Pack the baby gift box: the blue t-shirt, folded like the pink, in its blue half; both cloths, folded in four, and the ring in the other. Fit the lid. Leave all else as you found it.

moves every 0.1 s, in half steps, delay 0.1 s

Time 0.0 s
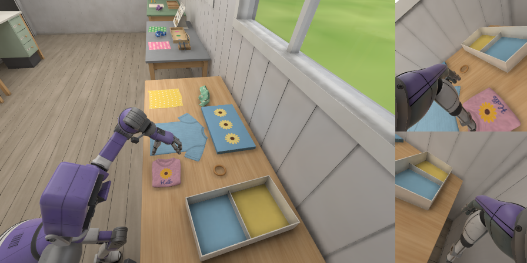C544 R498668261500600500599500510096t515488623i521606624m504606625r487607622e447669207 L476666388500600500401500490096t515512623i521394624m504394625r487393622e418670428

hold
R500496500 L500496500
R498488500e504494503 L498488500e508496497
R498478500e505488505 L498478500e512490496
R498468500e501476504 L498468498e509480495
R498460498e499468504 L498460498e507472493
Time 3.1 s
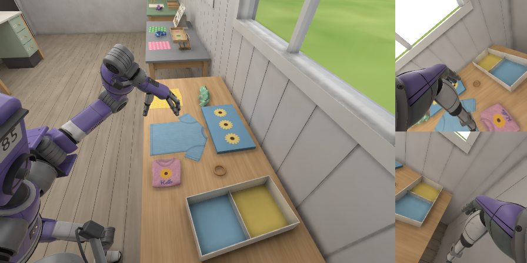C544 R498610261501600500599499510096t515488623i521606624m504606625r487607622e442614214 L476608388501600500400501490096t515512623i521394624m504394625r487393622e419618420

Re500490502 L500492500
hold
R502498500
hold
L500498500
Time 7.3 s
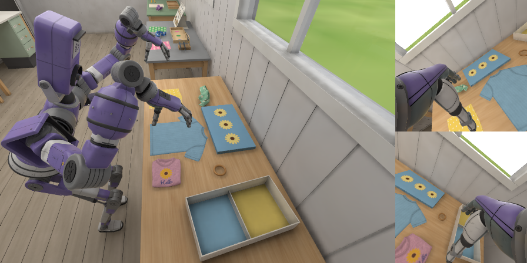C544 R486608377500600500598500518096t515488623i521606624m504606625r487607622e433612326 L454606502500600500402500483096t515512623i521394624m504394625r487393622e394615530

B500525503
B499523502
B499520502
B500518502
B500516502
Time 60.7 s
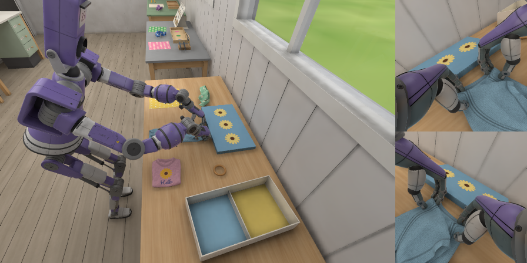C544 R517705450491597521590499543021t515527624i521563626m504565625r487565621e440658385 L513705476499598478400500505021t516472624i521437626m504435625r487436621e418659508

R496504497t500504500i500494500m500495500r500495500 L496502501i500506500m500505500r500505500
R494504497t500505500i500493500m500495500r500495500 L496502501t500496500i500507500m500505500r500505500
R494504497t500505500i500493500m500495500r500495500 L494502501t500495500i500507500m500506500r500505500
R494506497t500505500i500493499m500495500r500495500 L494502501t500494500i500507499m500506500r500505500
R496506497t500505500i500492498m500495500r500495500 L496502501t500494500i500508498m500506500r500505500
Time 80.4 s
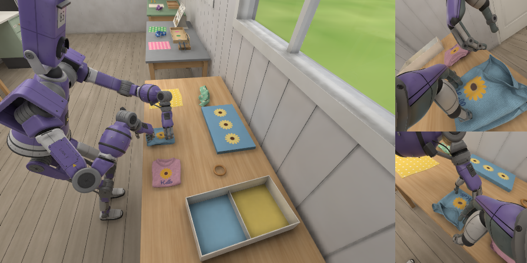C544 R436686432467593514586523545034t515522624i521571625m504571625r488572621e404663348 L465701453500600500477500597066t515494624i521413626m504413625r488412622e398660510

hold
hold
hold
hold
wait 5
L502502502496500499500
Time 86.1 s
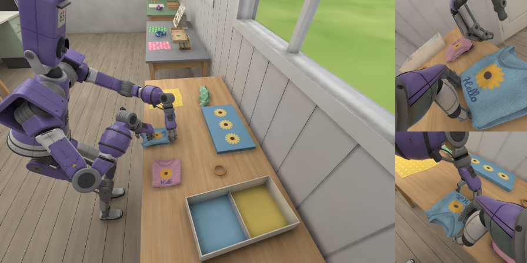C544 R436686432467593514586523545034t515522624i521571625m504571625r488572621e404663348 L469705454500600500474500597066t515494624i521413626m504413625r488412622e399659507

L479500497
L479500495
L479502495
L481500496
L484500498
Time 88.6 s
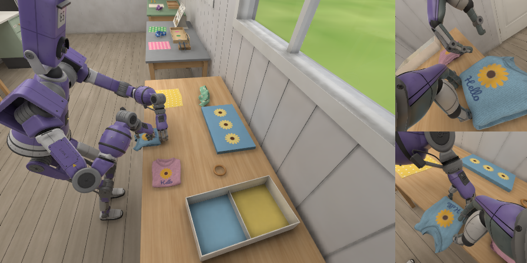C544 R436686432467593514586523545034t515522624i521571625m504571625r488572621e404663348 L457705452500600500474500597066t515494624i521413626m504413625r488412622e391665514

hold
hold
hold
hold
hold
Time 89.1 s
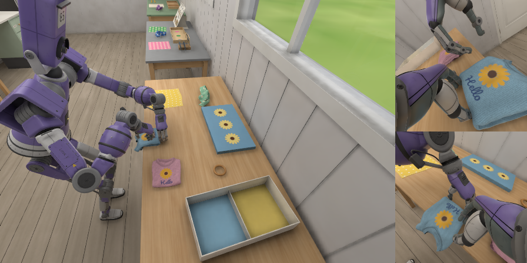C544 R436686432467593514586523545034t515522624i521571625m504571625r488572621e404663348 L456705452500600500474500597066t515494624i521413626m504413625r488412622e391665514

hold
hold
hold
hold
hold
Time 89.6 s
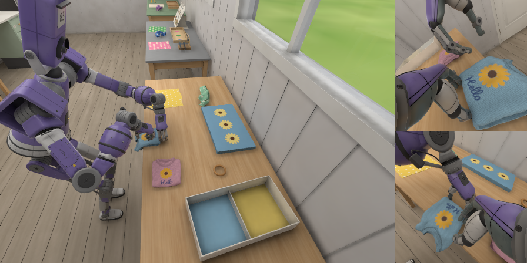C544 R436686432467593514586523545034t515522624i521571625m504571625r488572621e404663348 L456705452500600500474500597066t515494624i521413626m504413625r488412622e391665514

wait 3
L504490501
L509476505
L513460510
L515448520
L509446537
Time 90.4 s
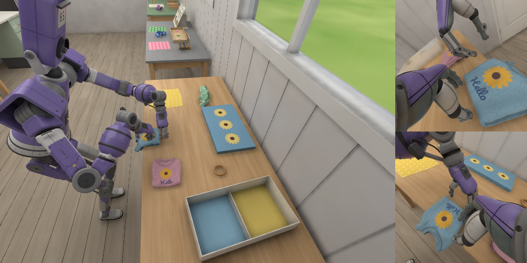C544 R436686432467593514586523545034t515522624i521571625m504571625r488572621e404663348 L458699453500600500474500597066t515494624i521413626m504413625r488412622e393663514

L503452552500502500500
L496464563
L495470569500502500500
L491480572500502500500
L491486574
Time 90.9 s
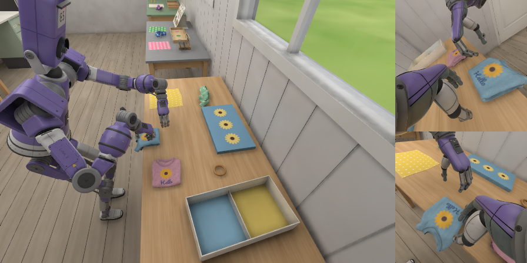C544 R436686432467593514586523545034t515522624i521571625m504571625r488572621e404663348 L458688469501600500476500597066t515494624i521413626m504413625r488412622e392657523

L490492574500502502500
L487494572
L487496568
L486498564500502500500
L490498550
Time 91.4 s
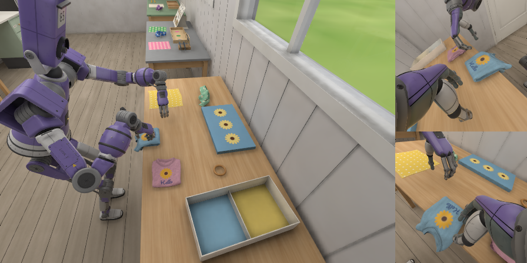C544 R436686432467593514586523545034t515522624i521571625m504571625r488572621e404663348 L455686488500600500477500597066t515494624i521413626m504413625r488412622e386655532

L492500533
L496500515
hold
hold
B499500500
B490500500
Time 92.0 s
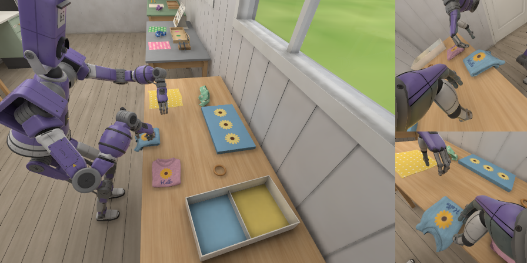C544 R436686432467593514586523545034t515522624i521571625m504571625r488572621e404663348 L454686494500600500478500597066t515494624i521413626m504413625r488412622e383654535

B475500500
B460500500
B452500500
B452500501
B461500501
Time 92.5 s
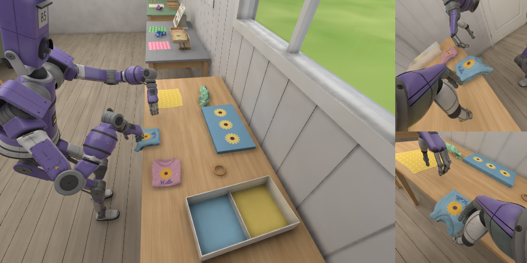C544 R419686428467593514586523546034t515522624i521571625m504571625r488572621e390663346 L437686490500600500478500597066t515494624i521413626m504413625r488412622e369653532

B478500500
hold
hold
hold
hold
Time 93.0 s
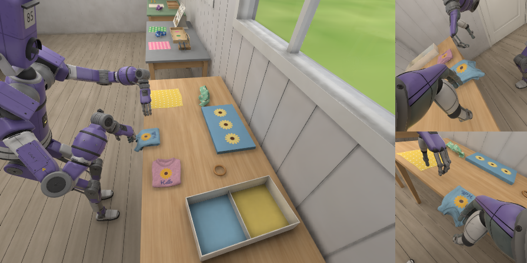C544 R412686427467593514586523545034t515522624i521571625m504571625r488572621e379663343 L430686489500600500477500597066t515494624i521413626m504413625r488412622e358654530

hold
hold
hold
R496504503499500496500t500497500i500503500m500503500r500503500
R490508503499502494500t500492500i500509500m500509500r500509500
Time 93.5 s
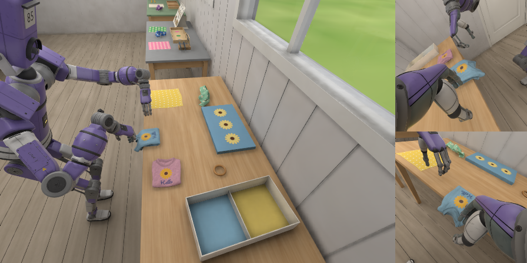C544 R412686427467594514586523545034t515522624i521571625m504572625r488572621e380663343 L429686489500600500477500597066t515494624i521413626m504413625r488412622e358654531

R486514504501504490500t500486500i500514500m500514500r500513500
R485520506500504486500t500483500i500516500m500516500r500515500
R477524507499506480500t500482500i500517500m500517500r500516500
R473526510499508478500t500485500i500514500m500514500r500515500
R473530512499508474500t500491500
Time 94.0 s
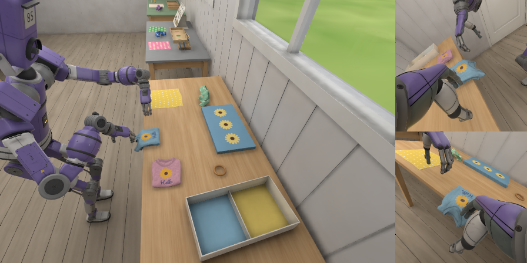C544 R408691429481597515590512542079t515500625i521594625m504594626r487593622e375666343 L429686489500600500477500597066t515494624i521413626m504413625r488412622e358654531

R474532514500508470500r500504500
R477530513500508470500
R483528512502508469500
R488526514502508467500
R490524513504508467500
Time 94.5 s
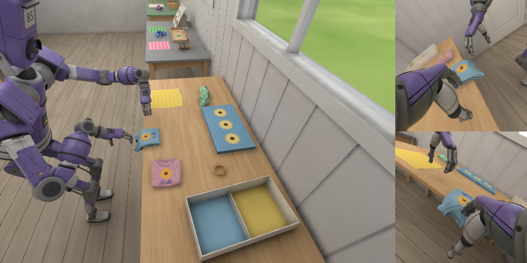C544 R403699432509598516593486535090t515494625i521599625m504599626r487600622e364674343 L429686489500600500477500597066t515494624i521413626m504413625r488412622e358654531

R492524513504508467500
R492524513504506467500
R492522513504506467500e461516507
R491520511504508467500e463514509
R493518511504508467500e463516511
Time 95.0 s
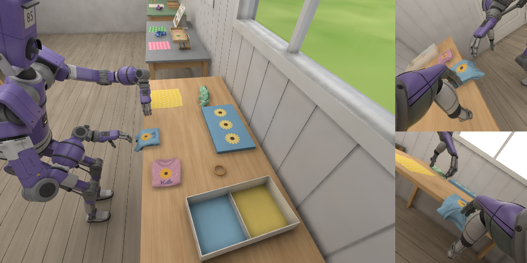C544 R402705436538591517587459528090t515494625i521599625m504599626r487600622e352680345 L429686489500600500477500597066t515494624i521413626m504413625r488412622e358653531

R493518511504506469500
R495516511506506467500
R495514509506506467500
R497514508506506469500
R497512510508504469500
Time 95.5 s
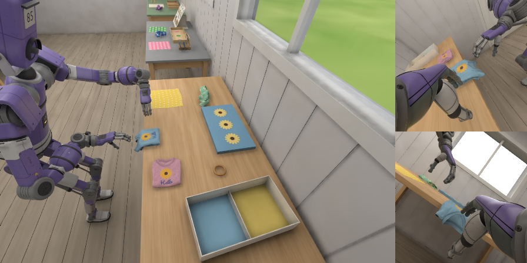C544 R401709438564575517572434520090t515494625i521599625m504599626r487600622e343683349 L429686489500600500477500597066t515494624i521413626m504413625r488412622e358653530

R501512508508504469500
R503512508508504467500
R505510507508504469500
R505510509508504469500
R505508507507504473500e512510531
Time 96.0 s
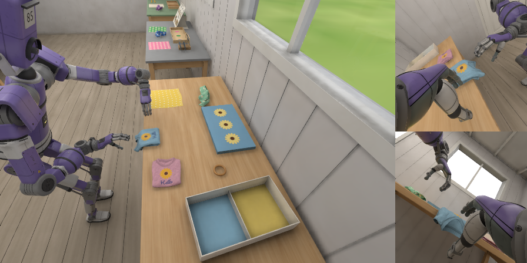C544 R403711441583552519551415513090t515494625i521599625m504599626r487600622e341686355 L429686489500600500477500597066t515494624i521413626m504413625r488412622e358653531

R507506505507504475500
R506504503506504481500
R504504503504502485500
R503504504502502488500
R502502502503502492500
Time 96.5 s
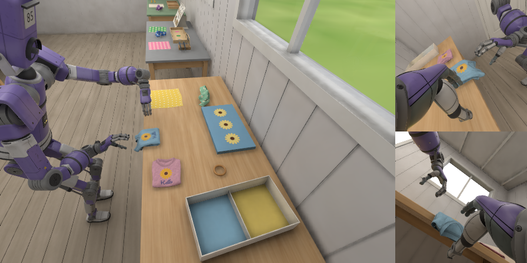C544 R404711442592534519533406507090t515494625i521599625m504599626r487600622e343688362 L429686489500600500477500597066t515494624i521413626m504413625r488412622e358653531

R502500502501502496500
hold
hold
hold
R508500501499500496500
R519500504501500494500
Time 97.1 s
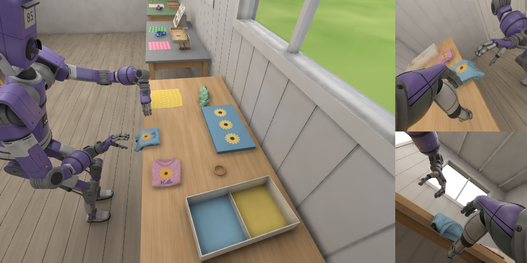C544 R405711442593531518530405506090t515494625i521599625m504599626r487600622e344689364 L429686489500600500477500597066t515494624i521413626m504413625r488412622e358654531

R531500506503500490500
R539502507504500485500
R545502508504500483500
R546500510502500486500
R546500510502500488500
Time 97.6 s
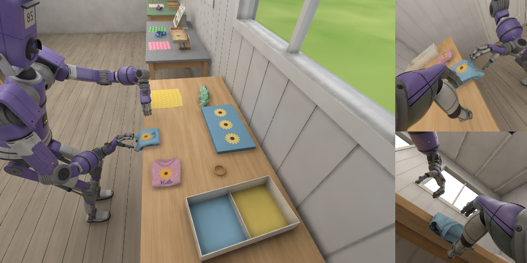C544 R414711444596519519518402503090t515494625i521599625m504599626r487600622e349689370 L429686489500600500477500597066t515494624i521413626m504413625r488412622e358654531

R546500510503500490500
R545498508501500492500
R541498509501500494500
R533498506501500496500
R523498505
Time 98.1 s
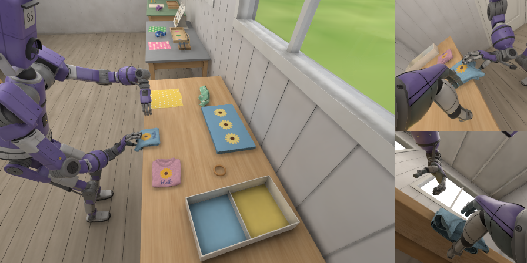C544 R426710446598510519510400502090t515494625i521599625m504599626r487600622e356688378 L429686489500600500477500597066t515494624i521413626m504413625r488412622e358653531

R512494502500500498500
R504488501
R500484500
R500484498
R500484498
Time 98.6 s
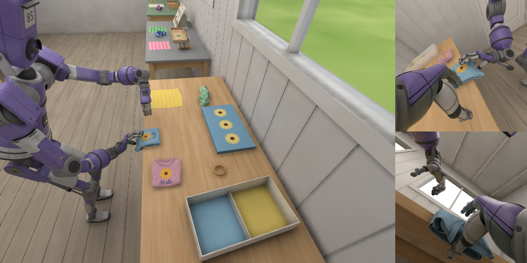C544 R428708447598509519508400502090t515494625i521599625m504599626r487600622e358688379 L429686489500600500477500597066t515494624i521413626m504413625r488412622e358654531

R498486500
R494490501
R490494497
R488496498
R488498498
